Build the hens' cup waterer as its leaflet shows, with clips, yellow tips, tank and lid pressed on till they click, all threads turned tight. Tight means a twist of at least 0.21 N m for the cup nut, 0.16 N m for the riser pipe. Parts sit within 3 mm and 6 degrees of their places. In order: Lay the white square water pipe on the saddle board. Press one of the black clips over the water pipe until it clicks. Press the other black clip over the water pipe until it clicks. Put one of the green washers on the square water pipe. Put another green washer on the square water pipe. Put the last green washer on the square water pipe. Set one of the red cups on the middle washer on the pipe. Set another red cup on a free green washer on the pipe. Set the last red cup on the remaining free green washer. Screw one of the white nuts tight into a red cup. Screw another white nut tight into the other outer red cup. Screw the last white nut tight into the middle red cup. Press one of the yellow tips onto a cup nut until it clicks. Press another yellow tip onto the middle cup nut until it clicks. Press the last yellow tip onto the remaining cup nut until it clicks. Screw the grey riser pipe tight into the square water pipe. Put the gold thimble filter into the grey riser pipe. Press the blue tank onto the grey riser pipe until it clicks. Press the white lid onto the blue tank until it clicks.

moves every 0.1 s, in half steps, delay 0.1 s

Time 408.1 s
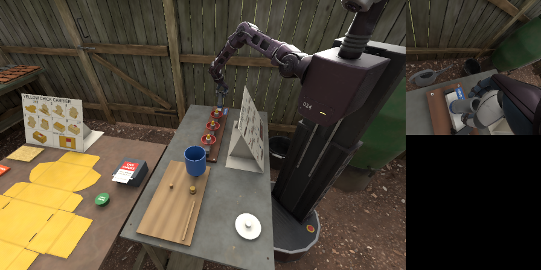C540 R525651531475597491591526533022t513522605i520557605m506557606r491534556l482533550e553552503

R500500497500512500500t501508497i499499499m499498498r500500499l500500499
R500500497500528500500t502521492i498495497m499493495r500500498l500500498
R499500494500550500500t504531486i498488495m499487492r500500497l501500498
R502498494500582500500t503521492i499491497m500489495l501501498
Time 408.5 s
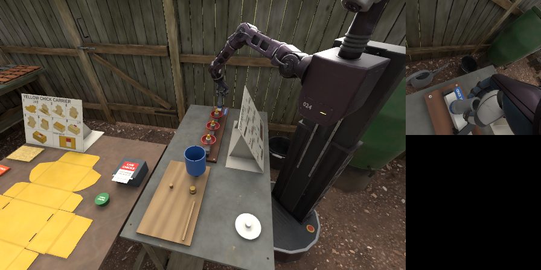C540 R525651532475597495595526520019t511525604i520556605m505557605r491534554l482533549e552553503

R500498493500606500500t504517494r500500498l501501498
R498498493500618500500r500500498l501500498
R498498493500620500500t504520492i498490497m499487495r500500498l500500498
R498498493502620501500t504524490i498488496m499486494r500500498l500500498
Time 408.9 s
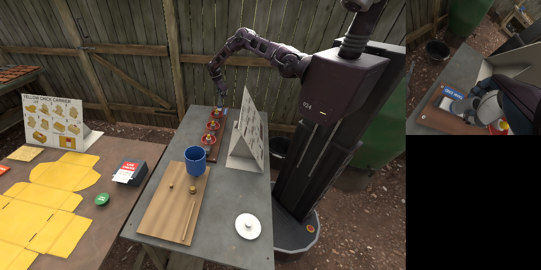C540 R525651531478597513583525450018t512525604i520556605m505556605r491534552l483533546e551558503

R495498494502622501500t504527488i498487495m499485493r500500498l500500498
R495498494500622503500r500501498e511504509
R494498495500622503500i498487496r500501498l500501499
R495498496500620500500t503520492i498492498m501490496r500501498l500501499
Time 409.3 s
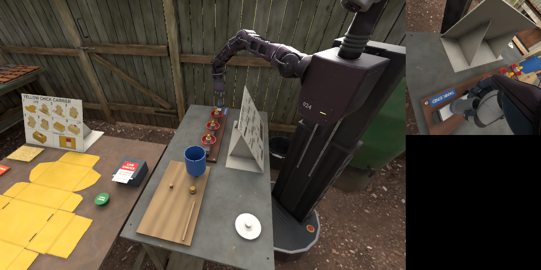C540 R524651532496597525515526405017t512525604i520555604m504555604r492534549l482533544e552560504

R495498496500620500500t503521492i498491498
R495498496502622501500t503524489i498489496m501488495r500501499l500501499
R497498498502622501500t504528488i498487496m500487495
R498498499500622500500r500501499
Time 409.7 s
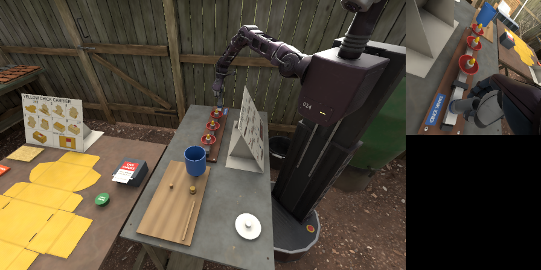C540 R524651532516597520437526426018t512524604i521555604m505555604r492535548l482535543e555555505

R498498499500620500500i497488496m500487494r500501499
R498498499501620498500
R500498500501622498500
R502498501501622498500
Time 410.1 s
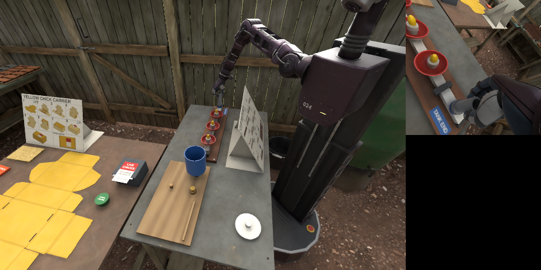C540 R524651532526597500403526500018t511525604i520555605m505555605r492536547l482535543e557548504

R502498501500620500500
R503498500500620500500
R503498500501620498500
R504498501501622498500
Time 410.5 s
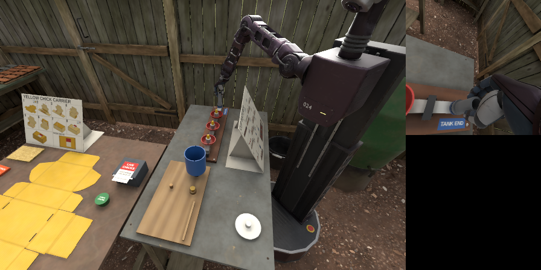C540 R524651532516597480437526573018t511525604i520555605m505555605r492536547l482535543e557544503

R506498499501618498500
R507498498500600500500
R505498496500582500500
R505498496500562500500
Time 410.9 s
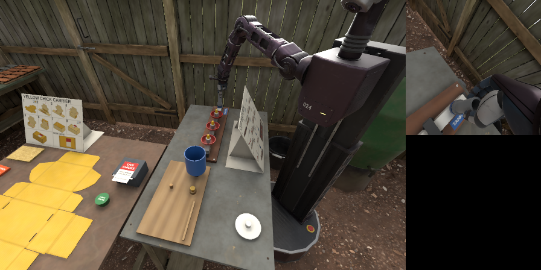C540 R525651532498597475506526596018t511524604i520555605m505555604r492536547l482535543e550544499

R502498494498544499500t506525489i498489496m500489495
R501498496498524499500t505522491i498491497m500490496
Rt505519493i498492498m500491497
Ri498491497
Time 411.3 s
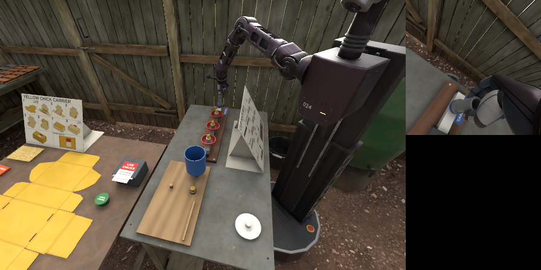C540 R525651532492597476533525591018t513525604i520556605m505556605r492536547l482535543e550545499

hold
hold
R502498497499526502500t502519493
R502498497499550502500t502520492i498490497
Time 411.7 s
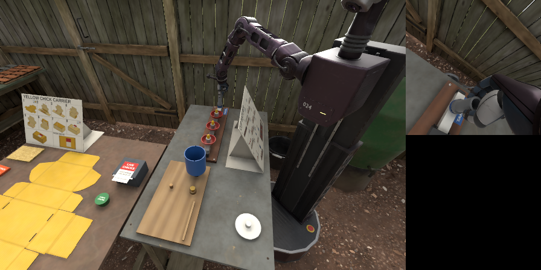C540 R525651532492597476534525591018t513525604i520556605m505555605r492536547l482535543e550545499

R502498497500562500500t502519493i498491497
R501498496500564500500t503522492i498489497m500490496
R501498496500564500500t504525490i498488496m500488495
R501498496499560502500t504527488i498486495m500487494
